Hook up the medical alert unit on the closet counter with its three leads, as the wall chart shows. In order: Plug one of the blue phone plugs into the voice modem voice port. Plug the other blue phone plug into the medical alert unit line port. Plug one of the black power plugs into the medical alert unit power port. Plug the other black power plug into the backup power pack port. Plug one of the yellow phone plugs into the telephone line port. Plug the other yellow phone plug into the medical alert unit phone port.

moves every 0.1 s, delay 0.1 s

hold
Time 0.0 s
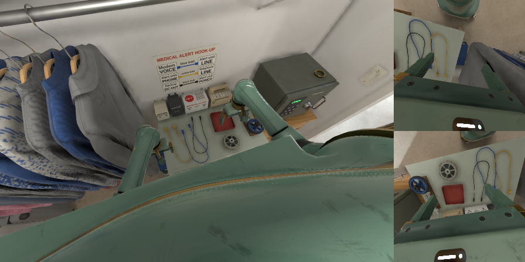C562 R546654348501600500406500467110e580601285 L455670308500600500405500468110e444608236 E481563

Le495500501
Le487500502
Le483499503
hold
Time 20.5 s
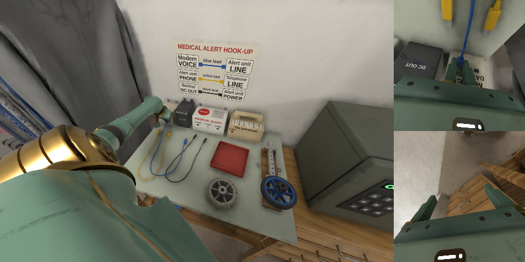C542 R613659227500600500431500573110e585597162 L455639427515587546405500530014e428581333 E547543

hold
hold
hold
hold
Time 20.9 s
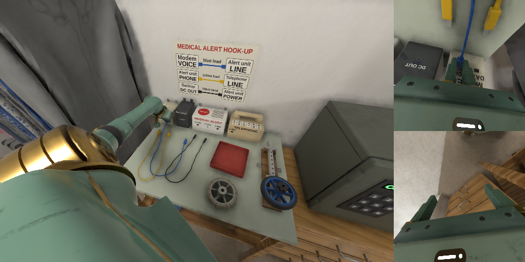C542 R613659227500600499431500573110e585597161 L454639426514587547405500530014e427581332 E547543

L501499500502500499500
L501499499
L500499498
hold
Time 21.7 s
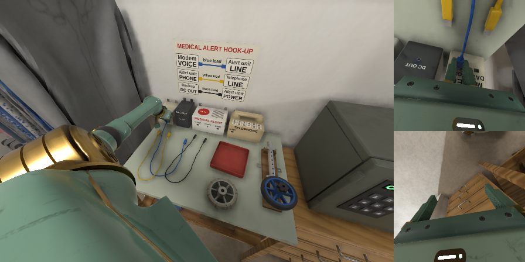C543 R613659227500600499431501573110e585597161 L454639426515586548405500530014e426581331 E547543

L501499501503500499500
L502499504505500499500
L503499506
L503499508503500499500
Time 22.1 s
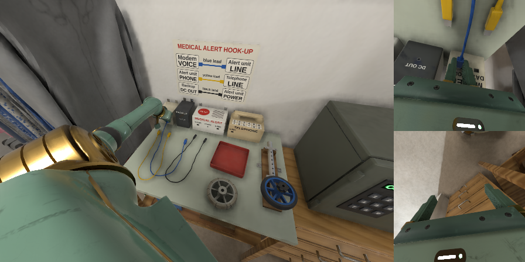C542 R613659227500600499431500573110e585597161 L455639427515585550405499530014e426581331 E547543

hold
L502499508
hold
hold
L503499508503499499500
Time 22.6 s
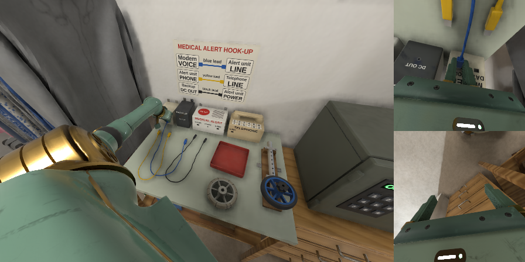C542 R613659227500600500431500573110e585597162 L455639427515585550405500530014e426581332 E547543

L503499508503497499500
L503499507503496499500
hold
hold
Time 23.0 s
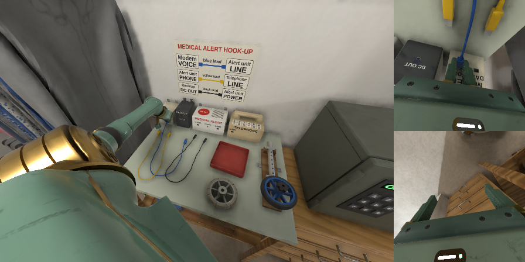C542 R613659227500600499431500573110e585597161 L455639427514586550404499528014e426582331 E547543

hold
hold
L503499507503501499500
L502499507503505499500
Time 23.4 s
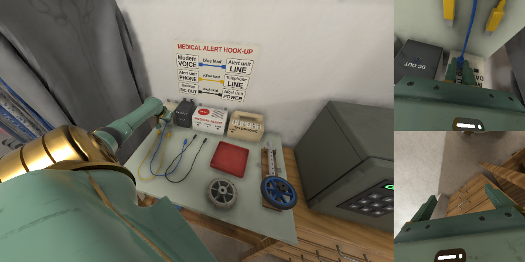C542 R613659227500600500431500573110e585597161 L455639427514586550404499527014e426582331 E547543

L502499508503507499500
L502499507
hold
hold
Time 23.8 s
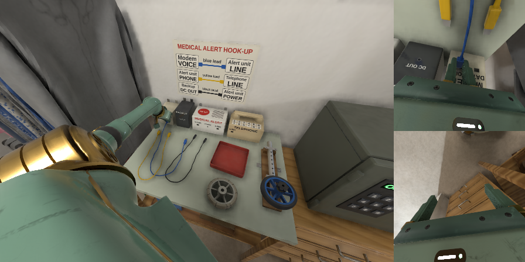C542 R613659227500600499431500573110e585597161 L454639427517586549405500532014e426581332 E547543

L503499507501500500500
L503498506497498501500
L503498506496497501500
L503499505
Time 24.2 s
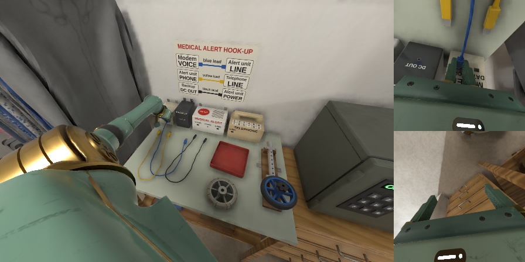C542 R613659227500600499431500573110e585597161 L455639427515587546405499532014e427580333 E547543

L502499503
hold
hold
hold
L501499500
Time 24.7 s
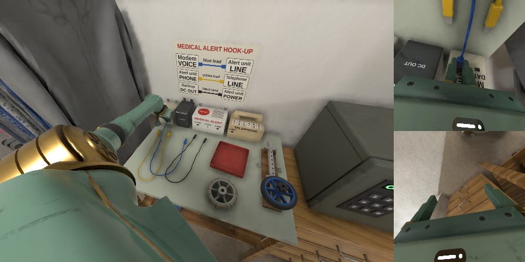C542 R613659227500600499431500573110e585597161 L455639427514588545405499530014e429580333 E547543

L500499498
L500499498500500500500
hold
hold
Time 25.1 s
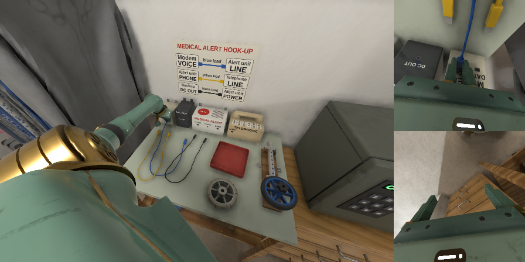C543 R613659227500600499431501573110e585597161 L455639427514588546405499530014e428580333 E547543

hold
L500499498500500500510
hold
L500497498
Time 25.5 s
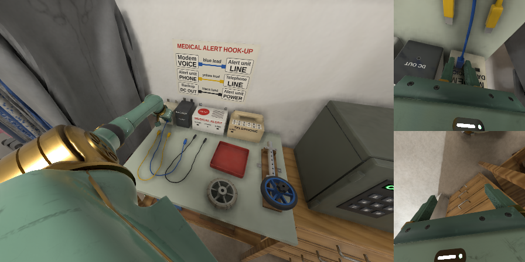C543 R613659227500600499431501573110e585597161 L455639427513588545404499530024e428580333 E547543

L498487493
L499477485500499499500
L508473471501498499500
L520476460501497500504
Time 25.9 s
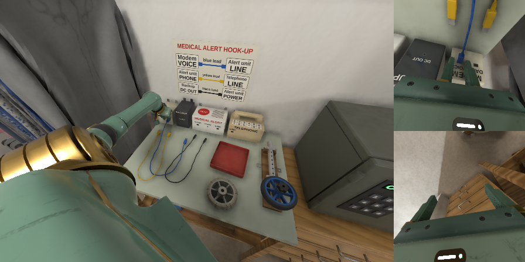C543 R613659227500600499431501573110e585597161 L455632422513588546404500528024e422579331 E547543

L532487456500496500500
L539500457500496499504
L541511459500496499500e506520488
L539518461500496499500
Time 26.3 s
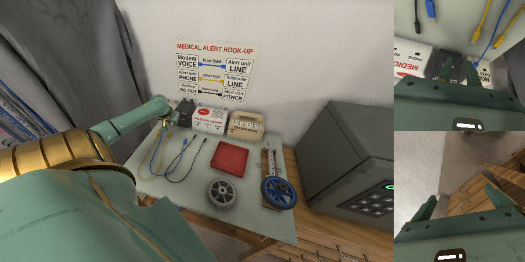C543 R613659227500600499431501573110e585597161 L468628404511587548403500523030e414579324 E547543

L533524468500496499500
L525527475500497499500
L516524484500498500500
L509518490
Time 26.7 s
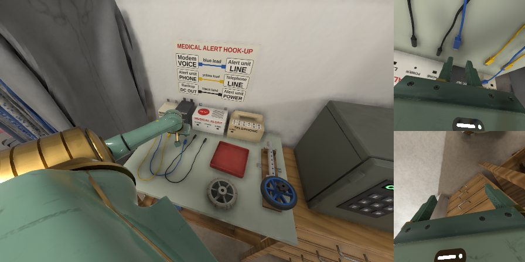C543 R613659227500600499431501573110e585597161 L480637393509587549402500518030e420589319 E547543

L504509495
L502503498
hold
hold
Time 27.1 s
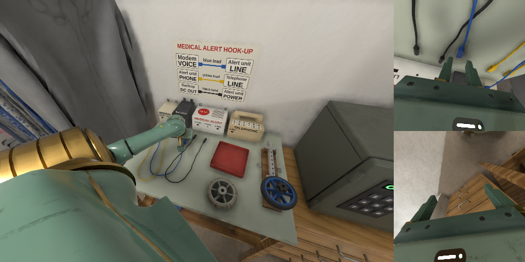C543 R613659227500600499431501573110e585597161 L483642390509587549401500517030e422592318 E547543

hold
hold
L499499499
L498499499
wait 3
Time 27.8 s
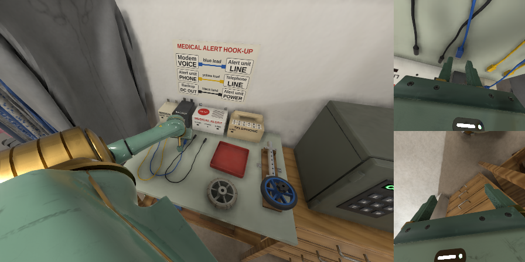C543 R613659227500600499431501573110e585597161 L483642390509587549401500517030e422592317 E547543

L501507500501500500496
L502515500501500500493
L501516500500501500500
L501512500
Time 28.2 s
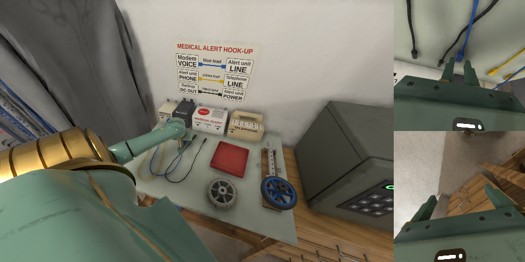C543 R613659227500600499431501573110e585597161 L483646390509586549402500517023e423593317 E547543

L500509500
L500507500
hold
hold
